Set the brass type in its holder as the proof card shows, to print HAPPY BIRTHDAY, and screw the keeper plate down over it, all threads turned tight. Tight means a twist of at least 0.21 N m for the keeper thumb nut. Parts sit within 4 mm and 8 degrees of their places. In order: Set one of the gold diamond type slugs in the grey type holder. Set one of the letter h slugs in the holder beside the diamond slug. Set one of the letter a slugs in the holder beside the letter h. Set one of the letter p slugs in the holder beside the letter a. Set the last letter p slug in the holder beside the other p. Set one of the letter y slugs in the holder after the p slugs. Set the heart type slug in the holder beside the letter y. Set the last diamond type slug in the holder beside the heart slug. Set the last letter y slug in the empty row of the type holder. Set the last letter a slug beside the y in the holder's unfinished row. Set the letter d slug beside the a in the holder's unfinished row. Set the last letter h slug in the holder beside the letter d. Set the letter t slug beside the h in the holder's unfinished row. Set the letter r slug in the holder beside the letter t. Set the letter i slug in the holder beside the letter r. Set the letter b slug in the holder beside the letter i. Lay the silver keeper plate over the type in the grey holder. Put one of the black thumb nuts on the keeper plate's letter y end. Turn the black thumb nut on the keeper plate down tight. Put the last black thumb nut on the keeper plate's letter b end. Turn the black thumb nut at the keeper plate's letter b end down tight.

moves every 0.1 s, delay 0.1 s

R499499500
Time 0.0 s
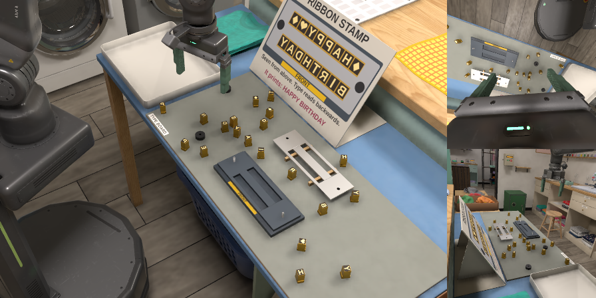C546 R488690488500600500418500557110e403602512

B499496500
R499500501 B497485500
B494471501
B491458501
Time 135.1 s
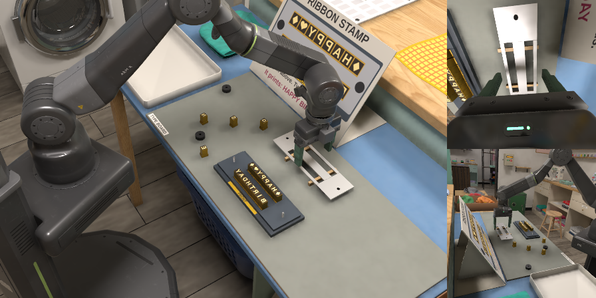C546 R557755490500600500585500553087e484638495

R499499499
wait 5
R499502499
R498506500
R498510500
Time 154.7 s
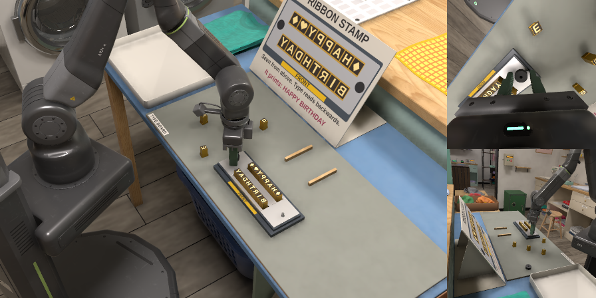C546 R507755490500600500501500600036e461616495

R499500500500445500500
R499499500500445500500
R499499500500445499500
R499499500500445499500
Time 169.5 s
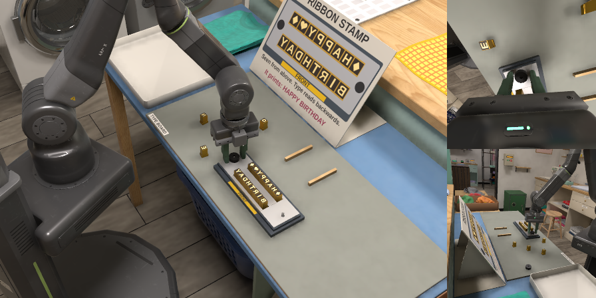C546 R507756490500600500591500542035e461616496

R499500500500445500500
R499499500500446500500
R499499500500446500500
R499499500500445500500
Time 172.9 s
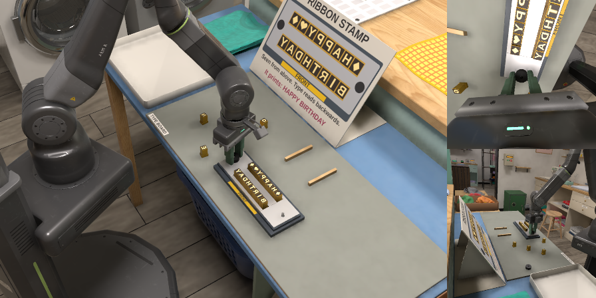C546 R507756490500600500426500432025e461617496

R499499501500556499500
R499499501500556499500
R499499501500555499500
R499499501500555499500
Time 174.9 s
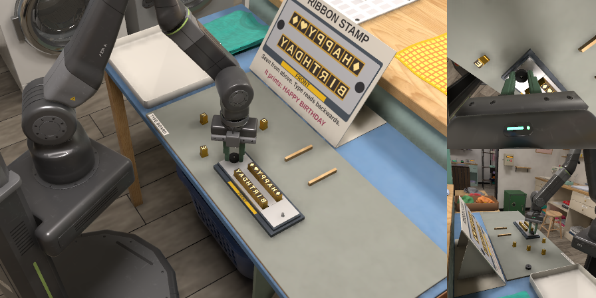C546 R507756490500600500597500477025e461617496

R499499501500555500500
R499499501500555500500
R499499501500543500500
R499499501500522500500
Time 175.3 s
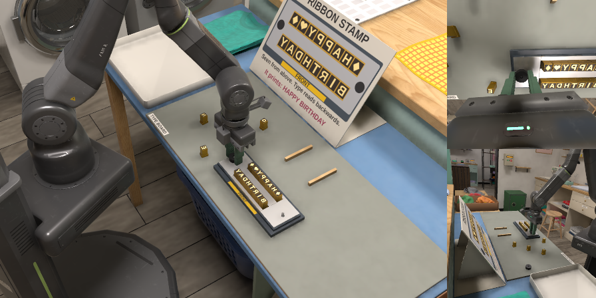C546 R507756490500600500552500414025e461617496

hold
hold
R499499501500500500510
hold
hold
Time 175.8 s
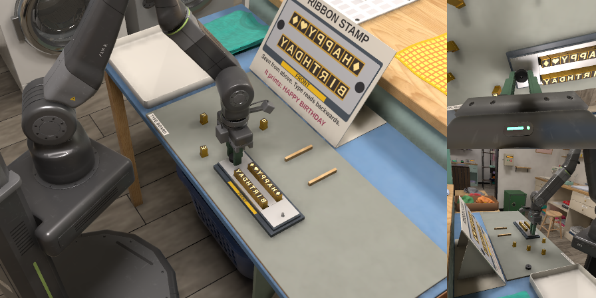C546 R507756490500600500542500409025e461617496

hold
hold
hold
R499500500500496500500
R499500500500478500500
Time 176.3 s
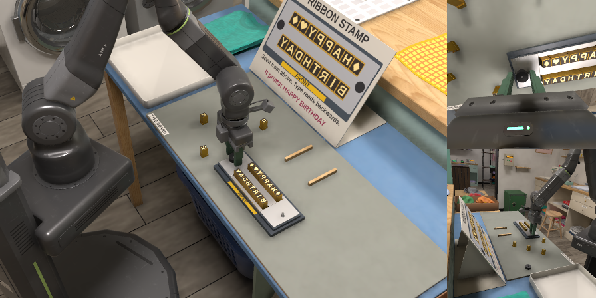C546 R507756490500600500542500409035e461617496

R499499500500459500500
R499499500500450500500
R499499500500448500500
R499500500500447500500
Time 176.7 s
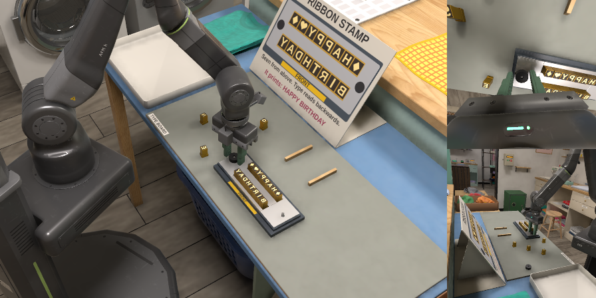C546 R507756490500600500581500441035e461617496

R499499500500447500500
R499499500500448500500
R499499500501448500500
R499500500500448500500
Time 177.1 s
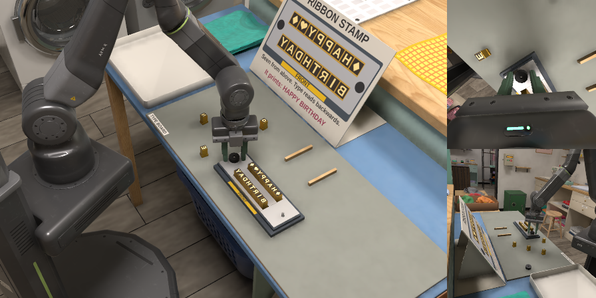C546 R507756490500600499599500516035e461617496

R499500499500448500500
R499499500500448500500
R499499500500448500500
R499499500500447500500
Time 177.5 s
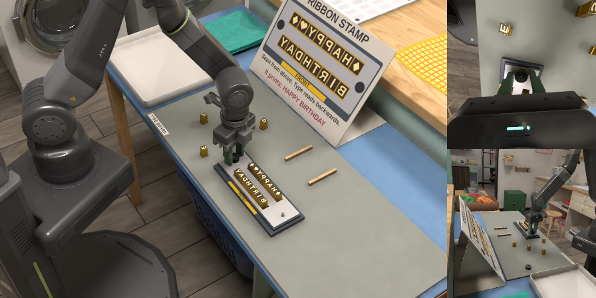C546 R507756490500600500559500581035e461617496

R499499500500447500500
R499499500500448500500
R499499500500448500500
R499500500500448500500
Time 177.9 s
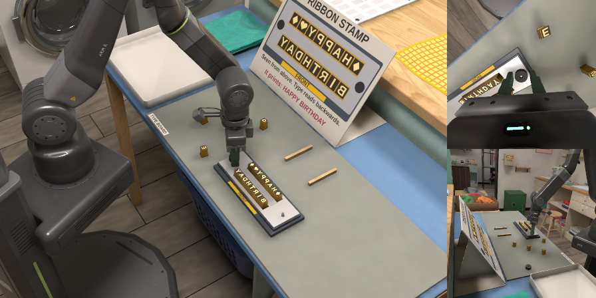C546 R507756490500600500484500599035e461617496

R499500500500448500500
R499499500500448500500
R499499500500447500500
R499499500500447500500
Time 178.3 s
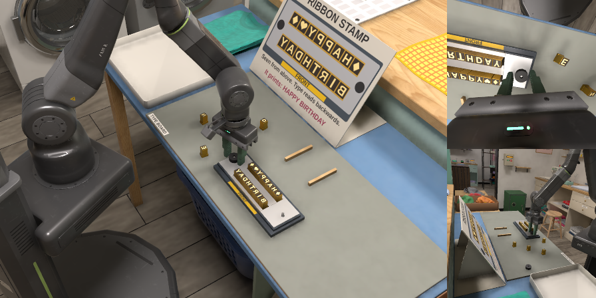C546 R507756490500600500419500559035e461617496

R499500500500448500500
R499499500500448499500
R499499500500448499500
R499499500500448500500
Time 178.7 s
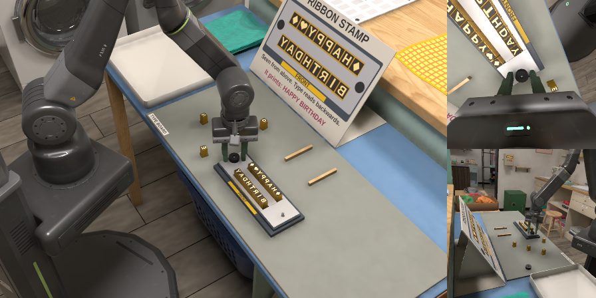C546 R507756490500600500401500484035e461617496

R499500500500448500500
R499500500500447500500
R498499500500451500500
R499499500500470500500
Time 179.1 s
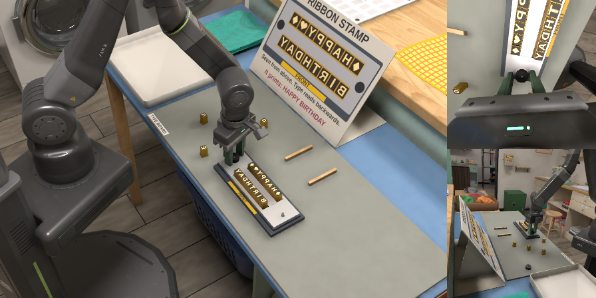C546 R507756490500600500442500419035e462617496

R499499500500489500500
hold
R499499500500500499465
hold
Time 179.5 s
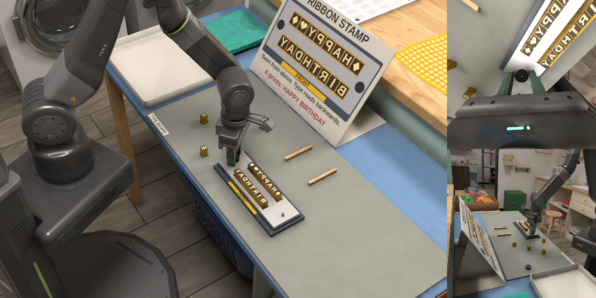C546 R507756490499600500466500406035e462617496

hold
hold
hold
hold
R499500501500504500500
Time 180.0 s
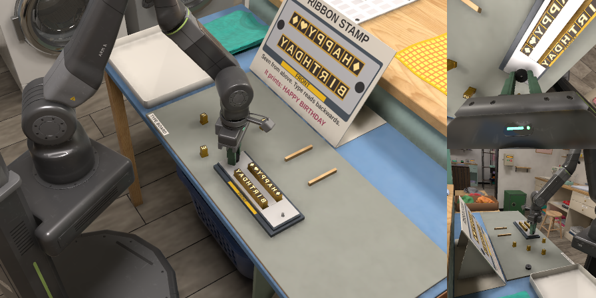C546 R506756490500600500466500406025e461617496

R499500501500521500500
R499500501500539500500
R499500501500548500500
R499500501500550500500
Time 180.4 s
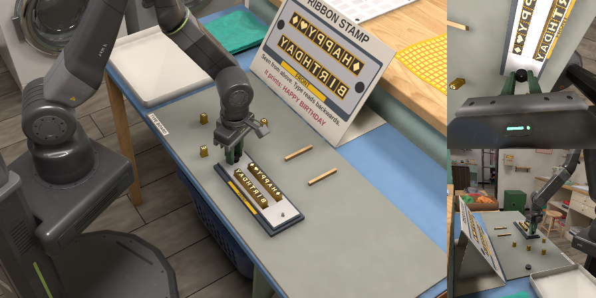C546 R506756490500600500433500426025e461617496

R499500501500550500500
R499500501500550500500
R499500501500550500500
R499500501500550500500
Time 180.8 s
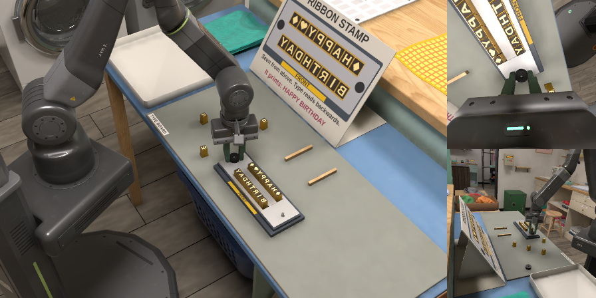C546 R506756490500600500400500491025e461617496

R499500501500550500500
R499500501500550500500
R499500501500550500500
R499500501500550500500
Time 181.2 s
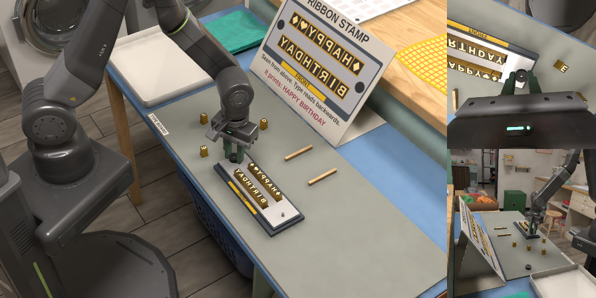C546 R507756490500600500421500561025e461617496

R499500501500551500500
R499500501500551500500
R499500501500550500500
R499500501500550500500
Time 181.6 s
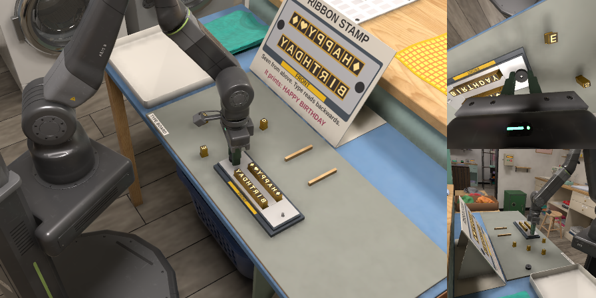C546 R507756490500600500484500599025e461617496

R499500501500550500500
R499500501500550500500
R499500501500550500500
R499500501500549500500
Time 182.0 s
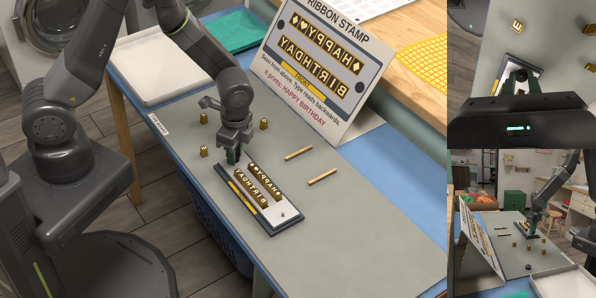C546 R507756490500600500555500584025e462617496

R499500501500545500500
R499500501500541500500
R499500501500538500500
R499500501500538500500
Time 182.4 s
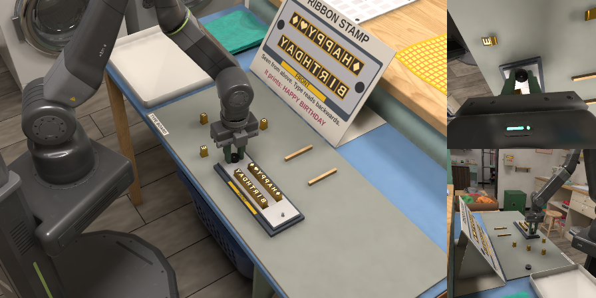C546 R507756490500600500594500534025e462617496

R499500501500539500500
R499500501500536500500
R499500501500523500500
R499500501500510500500
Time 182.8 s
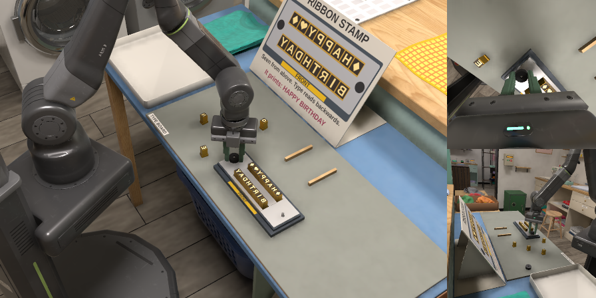C546 R506756490500600500599500485026e461617496

hold
hold
R499500500500502500512
hold
hold
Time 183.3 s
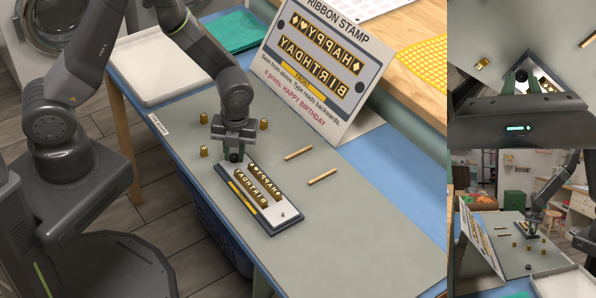C546 R507756490500600500598500481026e461617496

hold
R499499500
R499496500
R499492500
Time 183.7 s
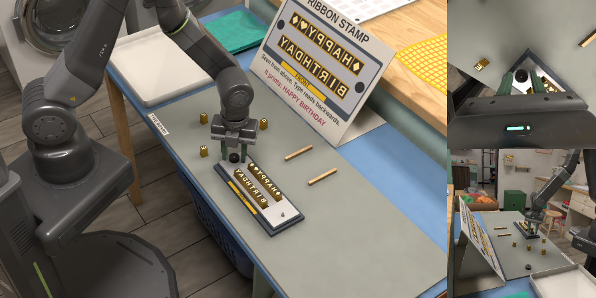C546 R507756490500600500598500480038e462617496

R499486500
R499483502500499500500
R499488507500496500500
R499495515500492500500
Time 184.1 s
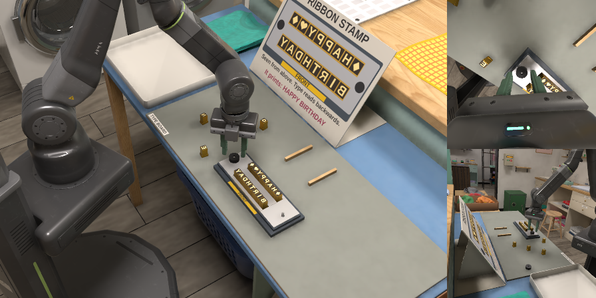C546 R506751490500600500598500481038e458614495

R498498529500484500500
R496499543500476500500
R496499554500470500500
R496499559500467500500
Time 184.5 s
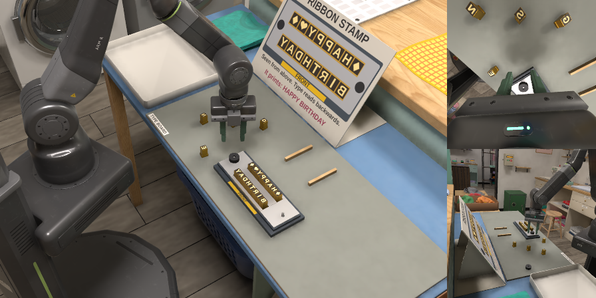C546 R506750505500600500600500509038e455614501

R496500561500466500500
R496500562501466500500
R496500562501466500500
R496499561501466500500
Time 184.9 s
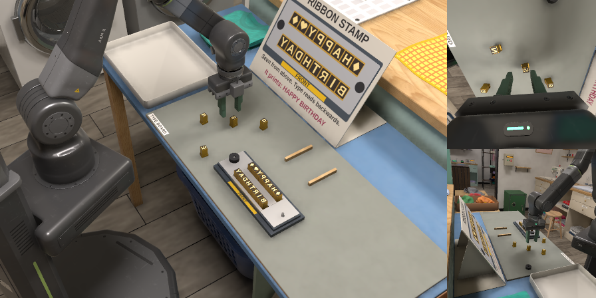C546 R504750532500600499583500556038e452616514

R496499560501466500500
R496499559501467500500
R496500551500472500500
R497499541500477500500
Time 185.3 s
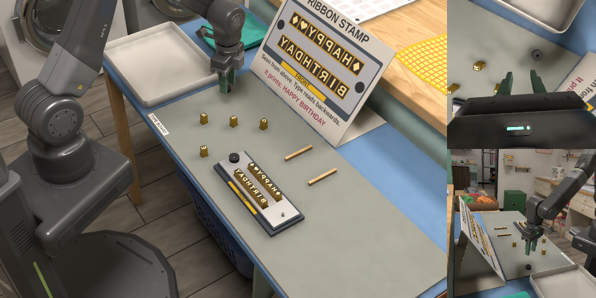C546 R502750558500600499545500589038e450620527

R498500526501485500500
R499502512501493500500
R499510503
R499515501
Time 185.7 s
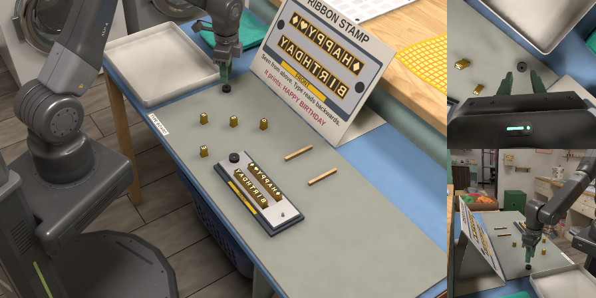C546 R502751567500600500528500596038e449624534

R499515500
R500510499
R500504499
hold
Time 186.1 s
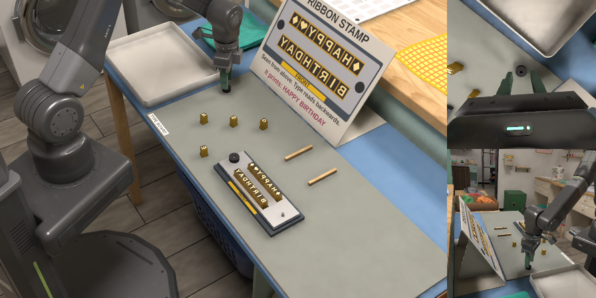C546 R502757567500600500528500596038e451627536

hold
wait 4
R499505499
R499511499
R499513499
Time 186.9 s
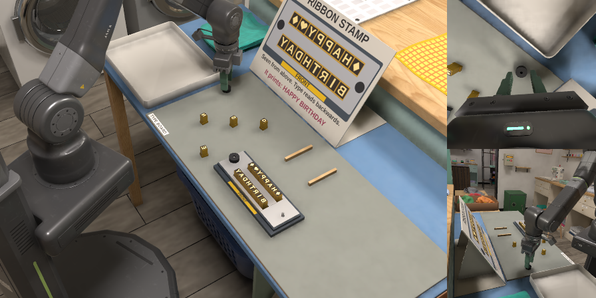C546 R502758567500600500528500596038e451627537

R500511499500500500462
R500507499
R499503500
hold
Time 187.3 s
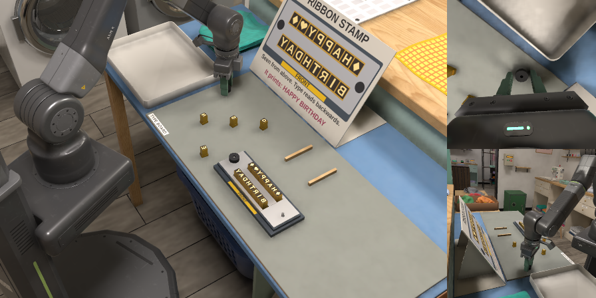C546 R502763567500600500528500596036e453630539

hold
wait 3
R500494499
R500486499
R499474498500499500500
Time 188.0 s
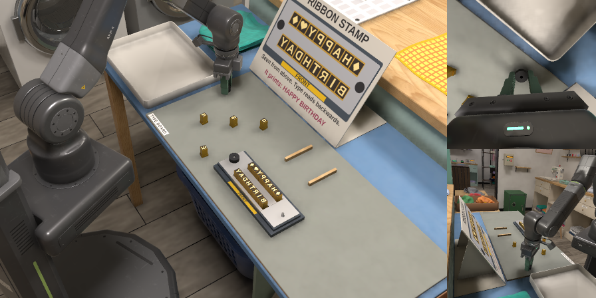C546 R502762567500600500528500596027e453630538

R500467496500497500500
R503473486500491500500
R506485474500484500500
R510494459500475500500
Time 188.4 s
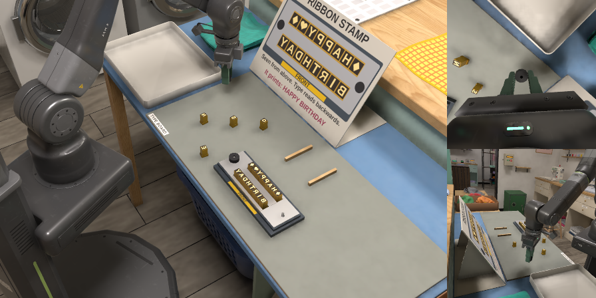C546 R503751565500600500522500598027e449623532

R513497447500467500500
R514499440500463500500
R515500439500461500500
R515499439499461500500
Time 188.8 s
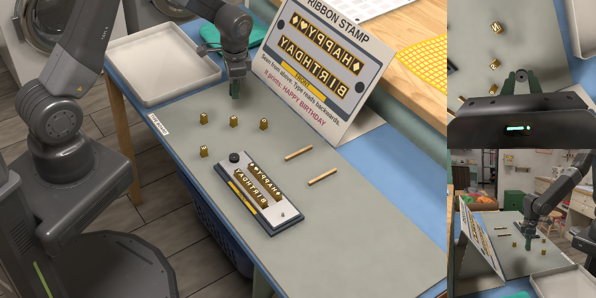C546 R508749544500600501477499597027e453619521

R515499439499461499500
R515499438499460499500
R515499438499460500500
R515499438499461500500
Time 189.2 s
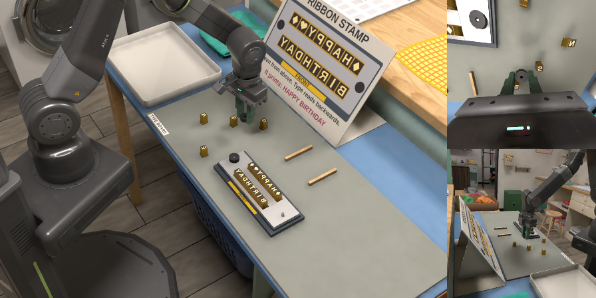C546 R515749517500600501427500568027e459618508

R515500438499461500500
R515499438499460499500
R516499439500460499500
R515499439500461500500
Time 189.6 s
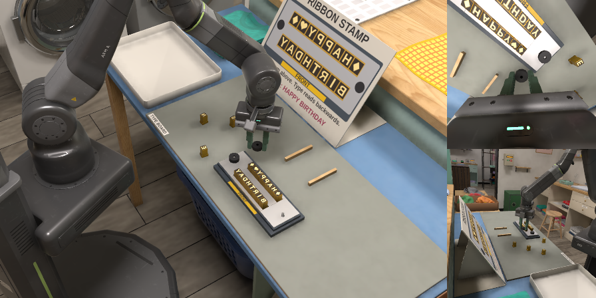C546 R522749490500600500401500515027e464618494

R515500439499461500500
R515499439499461499500
R515499441499462500500
R513499448499467500500
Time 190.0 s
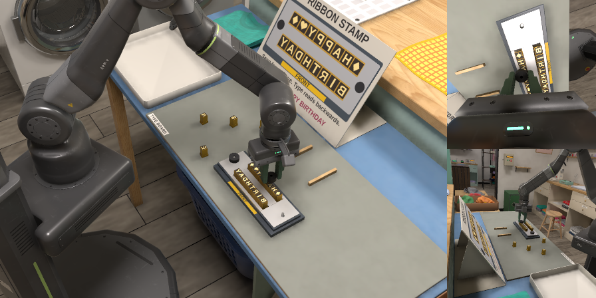C546 R530749464500600501409500458027e470622480

R510500459500473500500
R506500474500482499500
R502500487499491499500
R500502496499497500500
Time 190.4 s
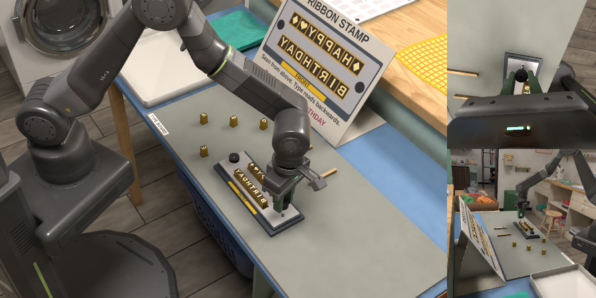C546 R534749446500600501433500426027e473625471

R499505500
R500505500500500500500
R499503500
hold
